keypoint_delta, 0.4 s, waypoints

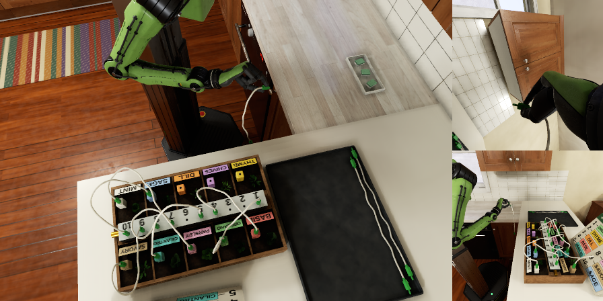R 101 767 595, 83 27 -49, 46 -84 30, 2, tips 16 34 124, 17 56 125, 6 45 63, -10 43 56. Base. Camera 1934, -2 90 43, 100 2 0

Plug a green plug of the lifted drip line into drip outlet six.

R500500500502496502498504499t502516495i502484493m500499500r500500500 B500500402
